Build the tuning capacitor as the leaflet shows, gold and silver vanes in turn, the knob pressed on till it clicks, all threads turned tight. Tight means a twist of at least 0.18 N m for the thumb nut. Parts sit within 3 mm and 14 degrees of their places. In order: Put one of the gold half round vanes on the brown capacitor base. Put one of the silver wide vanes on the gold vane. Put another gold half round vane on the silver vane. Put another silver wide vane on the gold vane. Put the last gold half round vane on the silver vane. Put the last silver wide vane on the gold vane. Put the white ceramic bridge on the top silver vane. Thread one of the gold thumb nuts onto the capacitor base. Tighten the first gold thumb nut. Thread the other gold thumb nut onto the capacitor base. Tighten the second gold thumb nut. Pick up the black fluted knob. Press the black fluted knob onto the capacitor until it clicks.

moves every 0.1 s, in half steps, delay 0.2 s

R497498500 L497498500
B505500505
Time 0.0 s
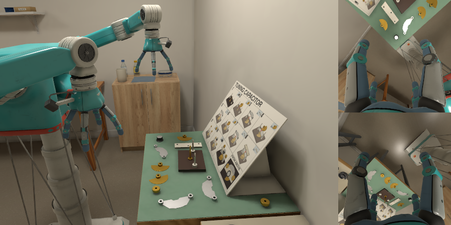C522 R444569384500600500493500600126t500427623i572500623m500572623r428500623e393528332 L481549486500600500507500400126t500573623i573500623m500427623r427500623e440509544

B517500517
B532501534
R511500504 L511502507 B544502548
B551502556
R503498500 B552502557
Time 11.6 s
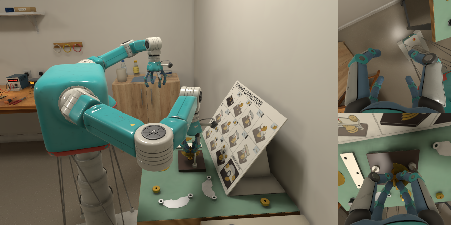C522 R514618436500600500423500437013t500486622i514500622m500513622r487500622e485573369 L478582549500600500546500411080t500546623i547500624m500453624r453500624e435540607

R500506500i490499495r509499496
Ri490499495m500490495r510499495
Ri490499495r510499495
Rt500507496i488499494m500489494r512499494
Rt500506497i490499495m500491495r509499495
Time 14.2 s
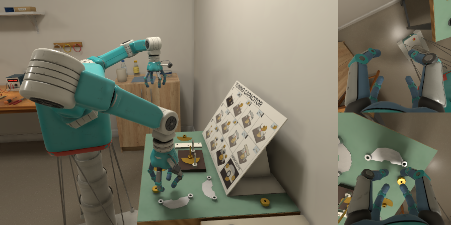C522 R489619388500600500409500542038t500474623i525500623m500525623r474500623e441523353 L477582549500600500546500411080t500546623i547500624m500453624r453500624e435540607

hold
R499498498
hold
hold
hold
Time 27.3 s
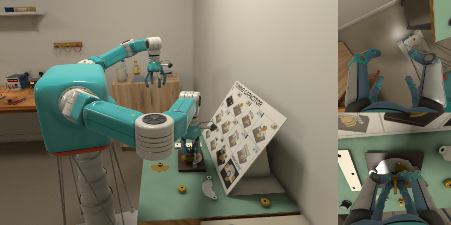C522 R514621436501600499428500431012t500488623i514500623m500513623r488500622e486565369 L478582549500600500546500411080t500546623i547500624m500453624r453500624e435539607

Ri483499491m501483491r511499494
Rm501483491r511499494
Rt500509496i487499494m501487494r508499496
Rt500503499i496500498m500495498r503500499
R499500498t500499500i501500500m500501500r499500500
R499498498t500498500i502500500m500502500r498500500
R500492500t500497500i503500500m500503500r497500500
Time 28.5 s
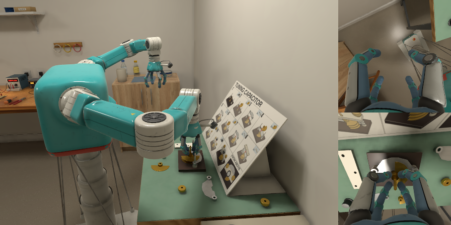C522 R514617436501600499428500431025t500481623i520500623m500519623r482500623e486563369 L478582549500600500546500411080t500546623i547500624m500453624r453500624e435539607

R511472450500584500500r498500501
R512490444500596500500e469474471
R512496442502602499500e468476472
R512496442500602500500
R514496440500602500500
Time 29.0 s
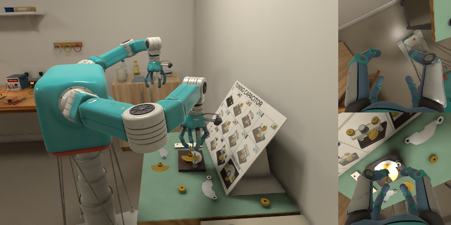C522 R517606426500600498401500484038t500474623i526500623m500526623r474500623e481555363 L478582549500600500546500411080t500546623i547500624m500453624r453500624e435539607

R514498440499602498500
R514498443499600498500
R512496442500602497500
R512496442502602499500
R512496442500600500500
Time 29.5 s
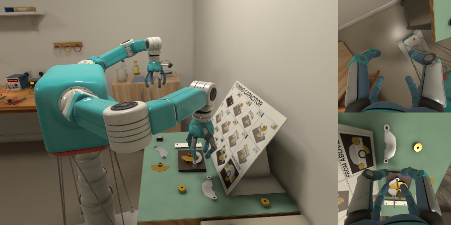C522 R521606411499600499429500571038t500474623i526500623m500526623r474500623e472551357 L478582549500600500546500411080t500546623i547500624m500453624r453500624e435539607

R514500440500600500500
R515512442499602498500
R514530443499600498500
R511558446499592498500
R510578451499580498500
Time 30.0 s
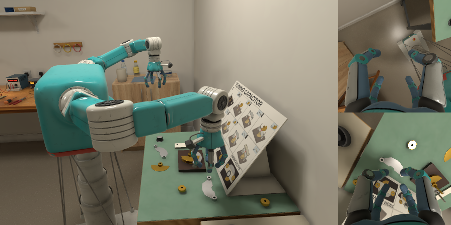C522 R525606397499600500507500600038t500474623i526500623m500526623r474500623e466549353 L478582549500600500546500411080t500546623i547500624m500453624r453500624e435539607

R508566468499554498500
R503538485500528500500
R498514494500510500500
hold
hold
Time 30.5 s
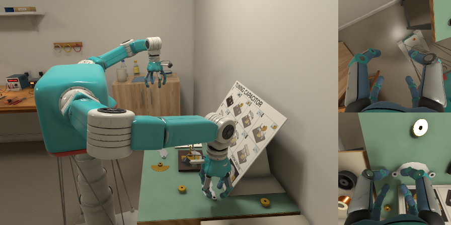C522 R528623385499600500570500572038t500474623i526500623m500526623r474500623e465552351 L478582549500600500546500411080t500546623i547500624m500453624r453500624e435539607

hold
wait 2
R502512503t500505500i496500500m500496500r505500500
R505528506500500497500t500513500i488500500m500488500r513500500
R502528506t500513500i488500500m500488500r513500500
R498518501t500506500i489500500m500488500r507500500
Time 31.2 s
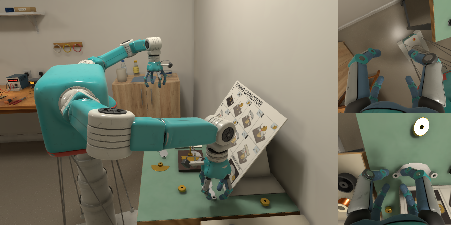C522 R528624385500600500570500571037t500475623i525500623m500525623r475500624e465553351 L477582549500600500546500411080t500546623i547500624m500453624r453500624e435539607

Rt500505499m500494499r506500499
R499502498i497500499r505500498
Rt500507496i493500495m500491494r511500494
Rt500511494i487500492m500485491r516500491
Ri485500491m500483490r517500490
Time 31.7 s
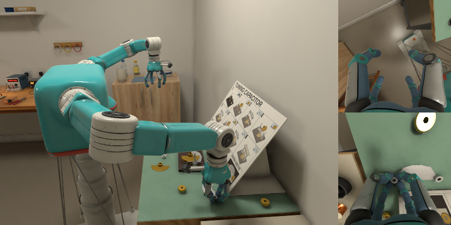C522 R529628386501600500571499571014t500487624i513500623m500515624r486500624e466555352 L477582549500600500546500411080t500546623i547500624m500453624r453500624e435539607

Rr515500492
R497496502500498500500i487500493
R496480511500486500500
R493458523500468500500
R488424543500440500500i486500493m500486492e501472504
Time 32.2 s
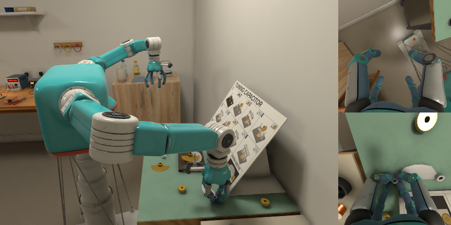C522 R528629386501600500570499571012t500489622i512500622m500514623r488500623e466555352 L478582549500600500546500411080t500546623i547500624m500453624r453500624e435539607

R483402559500416503500
R483412569500404503500
R483442572501400502500
R482470571500400500500
R482488571500398500500
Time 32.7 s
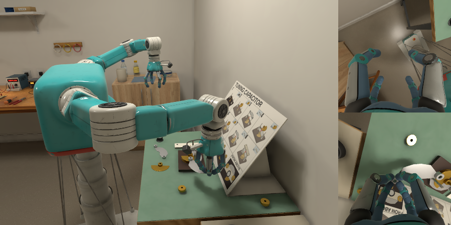C522 R525610398500600500518500598010t500489622i512500622m500513622r488500623e468550353 L477582549500600500546500411080t500546623i547500624m500453624r453500624e435539607

R482496571500398500500
R483498569501400502500
R482498571501400502500e536512530
R482498571500398500500
R482498571500398500500t500510495i486501492m501487493
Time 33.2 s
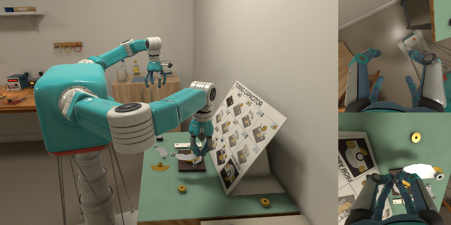C522 R521607417500600500431500572010t500489622i512500622m500513622r488500623e476554359 L478582549500600500546500411080t500546623i547500624m500453624r453500624e435539607

R482498571501398502500i486501492m501487493
R482498571501398502500i486501492m501487493
R482498571502400499500i486501492m501487493
R484498564502408499500t500510494i486501492m501487493r515501491
R485498555500420500500i486501492m502487493r515501491
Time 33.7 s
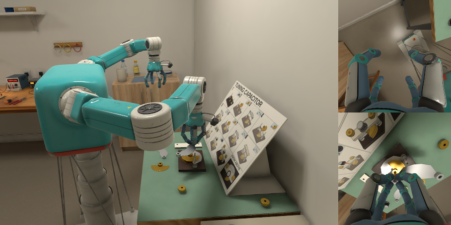C522 R516607436499600500401499486010t500489623i512500622m500513622r488500623e486558369 L478582549500600500546500411080t500546623i547500624m500453624r453500624e435539607

R490496536500446500500i486501492m502487493r515501492
R494498518500472500500i486501492m502486493r515501492
R497498505i486501492m502486493r515501492
R498498501500498500500i486501492m502486493r515501492
Ri486501492m502486493r515501492
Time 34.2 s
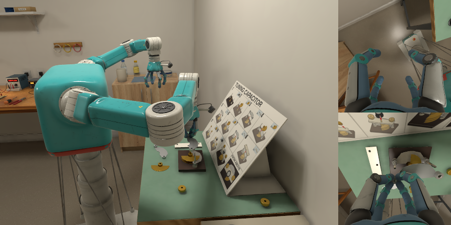C522 R513607448500600500427500432010t500490622i512500622m500513622r488500622e493561378 L478582549500600500546500411080t500546623i547500624m500453624r453500624e435539607

Ri486501492m502486493r515501492
Ri486501492m502486493r515501492
Ri485501492m502486492r515501492
Ri485501492m502486492r515501492
Ri485501491m502486492r515501492
Ri485501491m502486492r515502492
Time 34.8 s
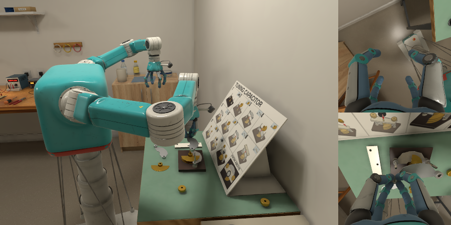C522 R513607449500600500428500431010t500490622i512500622m500513623r488500622e493561379 L478582549500600500546500411080t500546623i547500624m500453624r453500624e435539607

Ri485502491m502486492r515502492
Ri485502492m502486493r515502492
R509498498497506500500t501509495i485502492m502486493r515502492
R519502498493510501500t501509495i485502492m502486493r515502492
R522504498493512501500t501509495i485502491m503486492r515502492
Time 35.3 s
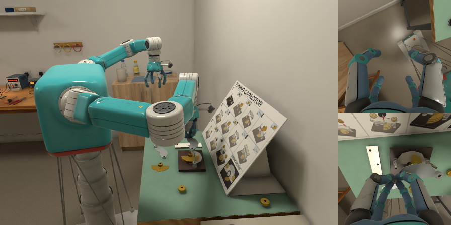C522 R513607449500600500427500431010t500490622i512500622m500513623r488500623e493561379 L478582549500600500546500411080t500546623i547500624m500453624r453500624e435539607

R519502498493510501500t501509495i485502491m503486492r515502492
R510502497496506501500t501509495i485502491m503485492r515502492
R502506499t501509495i485502491m503486492r515502492
R498512501t501509495i485502491m503486492r515502492
R497514500t501509495i485502491m503486492r515502492
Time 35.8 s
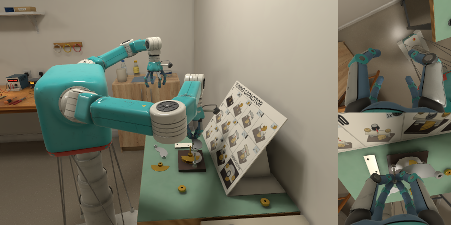C522 R518608448498600494422495438010t500490622i512500622m500513623r488500623e495561382 L478582549500600500546500411080t500546623i547500624m500453624r453500624e435539607

R499508498t501509495i485502491m503486492r515502492
Rt501509495i485502491m503486492r515502492
Rt501509495i485502491m503486492r515502492
R498498501t501509495i485502491m503486492r515502492
R498502501t501509495i485502491m503486492r515502492
R497522500t501509495i485502491m503486492r515502492
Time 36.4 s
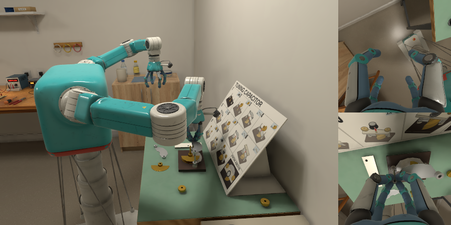C522 R518611448498600494422495438010t500490622i511500622m500513622r488500623e495563382 L478582549500600500546500411080t500546623i547500624m500453624r453500624e435539607

R499540498t501509495i486502492m503486493r515502492
R499540498t501509495i486502492m503486493r515502492
R499528498t501509495i486502492m503486493r515502492
R497512500t501509495i485502491m503485492r515502492
Rt501509495i485502491m503485492r515503492
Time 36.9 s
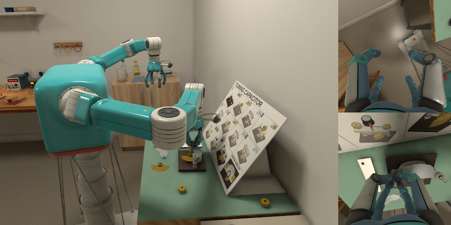C522 R518617448498600495422495438010t500490622i511500622m500513622r488500623e494566382 L478582549500600500546500411080t500546623i547500624m500453624r453500624e435539607

R498498501t501509495i486503492m503486493r515503492
Rt501509495i485503492m503486493r515503492
Rt501509495i485503491m503487493r515503492
Rt501509495i485503491m503486493r515503492
Rt500505498i492501496m502493497r508501497
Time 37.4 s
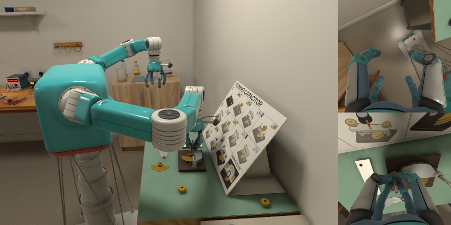C522 R518620448498600495422495438010t500490622i512500622m500513623r488500623e494567382 L478582549500600500546500411080t500546623i547500624m500453624r453500624e435539607

Rt500499500i499500500m500499500r501500500
R499494498t500499500i501500500m500501500r499500500
R499492498t500498500i502500500m500503500r497500500
R500486500t500497499i503500499m500504499r496500499
R498474501t500491500i508500500m500508500r492500500
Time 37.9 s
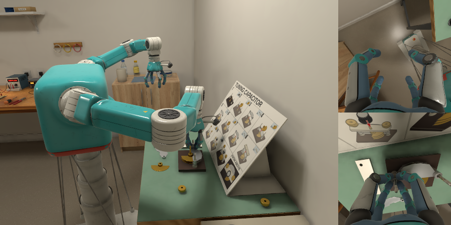C522 R518620448498600495422495438014t500488623i513500623m500515623r486500623e494567382 L478582549500600500546500411080t500546623i547500624m500453624r453500624e435539607

R492456496t500487500i512500500m500510500r489500500e498472494
R478436492502500499500i510500501
R455434479502498499500m500505500r494500500
R427456466503496500500
R410494457504496499500i502500500
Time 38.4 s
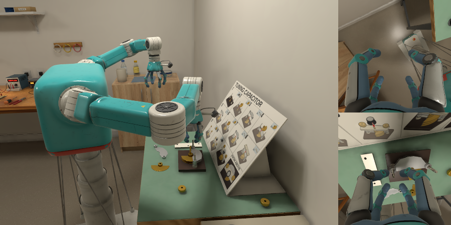C522 R515609447499600495422496437036t500475623i524500623m500525623r475500623e494562380 L478582549500600500546500411080t500546623i547500624m500453624r453500624e435539607

R402538453504496499500
R403566455504496502500i501500500m500501500
R412574460504496502500
R434560468503496500500
R458536479
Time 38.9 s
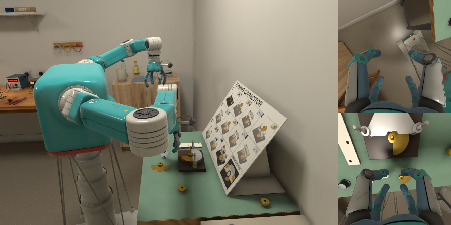C522 R491616435500600499424499434039t500474622i527500623m500526623r474500623e483559365 L477582549500600500546500411080t500546623i547500624m500453624r453500624e435539607

R480514491
R493504498
hold
hold
hold
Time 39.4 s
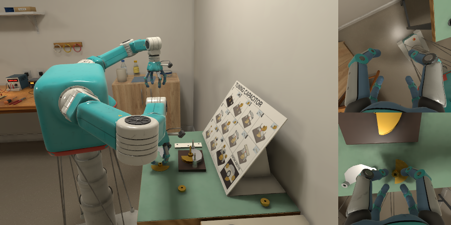C522 R484623432500600500425500433040t500474622i527500623m500527623r474500623e477561359 L478582549500600500546500411080t500546623i547500624m500453624r453500624e435539607

hold
R500512497500504500500t500507500i492500500m500492500r508500500
R502528496502508499500t500510500i489500500m500489500r512500500
R500528497t500511501i488500500m500488500r512500500
R499518498t500508501i491500500m500491500r509500500
Rt500503498i494500497m500494497r506500497
Rt500507496i488500495m500489495r512500494
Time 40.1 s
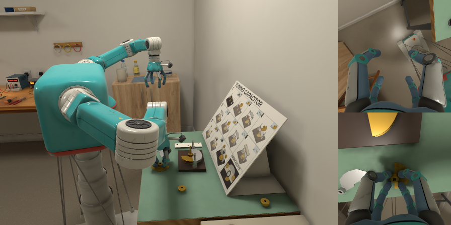C522 R484628431500600501423500436022t500483623i518500623m500518623r483500623e477564359 L478582549500600500546500411080t500546623i547500624m500453624r453500624e435539607

Rt500511494i484500492m500484492r517500491
Rm500486493r516500492
Ri486500493
hold
R500500500
R510482503
R529460505500498500500
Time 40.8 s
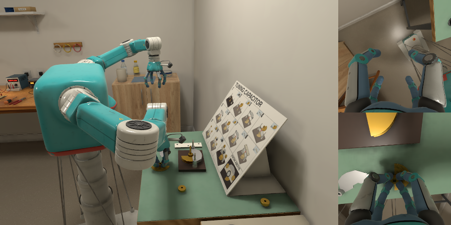C522 R484628431500600500423501436013t500486622i513500622m500513622r487500623e477564359 L477582549500600500546500411080t500546623i547500624m500453624r453500624e435539607

R559424507500496500500
R581402509500494500500
R587412510500492500500
R579438509500492500500e523482523
R554466503
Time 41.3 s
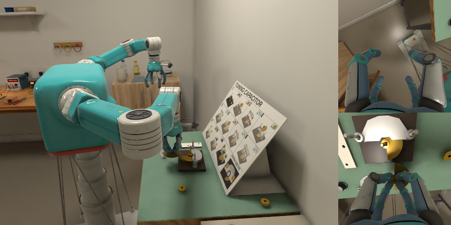C522 R496615432500600500425500434013t500486622i513500622m500513622r487500623e479558361 L477582549500600500546500411080t500546623i547500624m500453624r453500624e435539607

R527486502500498500500
R508498501
hold
R499498498500500497500
hold
